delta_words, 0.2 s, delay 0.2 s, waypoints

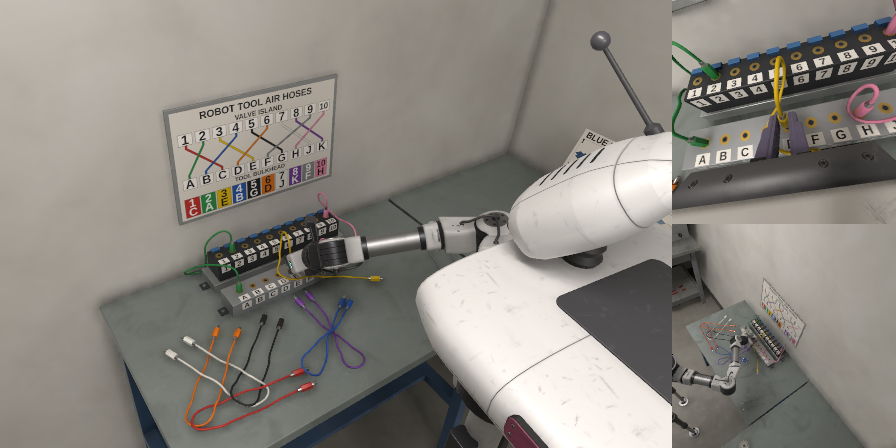R -60 935 1094, -45 64 62, 81 0 58, 14. Base. Camera 1025, 3 60 80, 100 -6 0

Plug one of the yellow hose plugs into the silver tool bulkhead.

R down 13 away 1 tipaway 0 close 13 B500500500
